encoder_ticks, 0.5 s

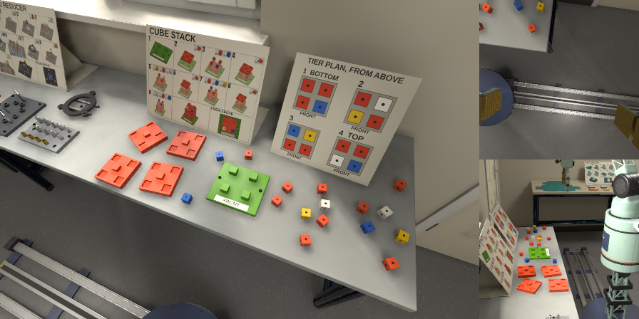R joints 64 29 117 0 33 -64, 315 -589 307, 0 0 -100, 0 -100 0, 176. Torso joints 220. Camera 247 -213 619, 53 26 -81, 38 -92 -4
2778,2382,3381,2048,2429,1318,176,220

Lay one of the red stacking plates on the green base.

2751,2363,3426,2049,2404,1338,132,220
